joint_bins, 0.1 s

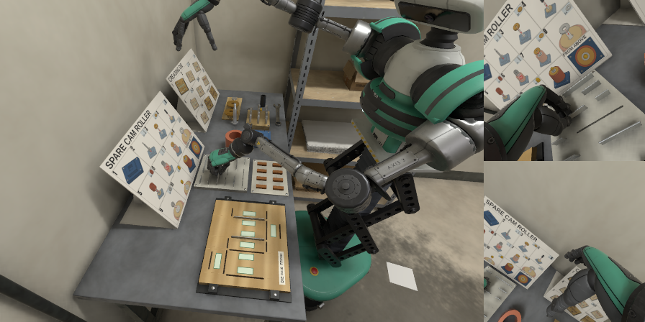R joints 106 24 -77 55 -107 82 -150, 656 -160 432, -3 1 -100, 100 0 -3, 96, tips 15 -12 123, 21 106 124, 4 106 125, -13 107 122, -28 104 102. L joints 51 17 -67 76 15 -62 57, 585 18 34, 10 2 -100, -99 8 -9, 0, tips 15 -39 124, 23 -52 125, 6 -51 125, -10 -40 63, -21 -39 57. Torso joints 364. Base. Camera 506 624 657, -1 -73 -68, -100 -1 3

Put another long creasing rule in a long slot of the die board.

128 128 128 128 128 128 128 255 128 128 128 128 128 128 128 128 128 128 128 128 128 128 128 128 128 128 128 128 128 128 1 128 128 128 128 128 128 128 128 128 128 128 127 128 128 128 128 128 128 128
